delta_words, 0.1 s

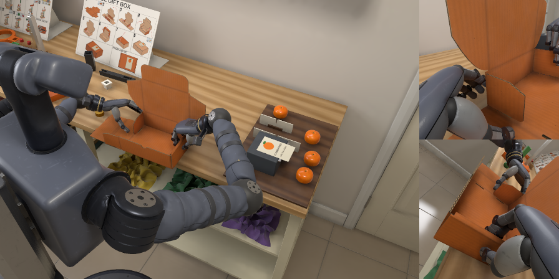R -77 966 951, -14 99 7, -86 -16 48, 4, tips 16 40 121, 23 58 123, 5 60 123, -10 43 56, -22 42 51. L -268 988 1097, 61 69 -38, -76 38 -52, 73, tips 26 -6 125, 20 -97 125, 4 -92 125, -12 -89 122, -27 -90 109. Base. Camera 1815, 1 70 71, 100 -2 0

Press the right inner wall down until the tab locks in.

R down 2 near 1 tipaway 5 tipleft 8 close 4t505529484i498488495m500490496r500500500l500500500 L down 9 near 2 tipaway 0 open 5t489506499i501503500m500500500r500500500l500500500 B500500500
